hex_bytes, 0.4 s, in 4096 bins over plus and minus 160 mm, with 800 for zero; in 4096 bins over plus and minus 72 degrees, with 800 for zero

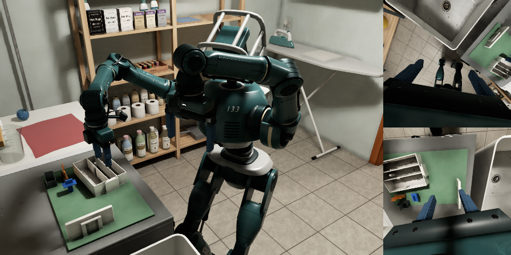R -295 591 892, 1 100 0, 67 0 -74, 56. L -7 418 715, 0 100 0, -81 0 58, 110. Base. Camera 824, 0 47 88, 100 1 0

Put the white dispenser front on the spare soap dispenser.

533963BB58087F8892A84800800800800800800000800800800
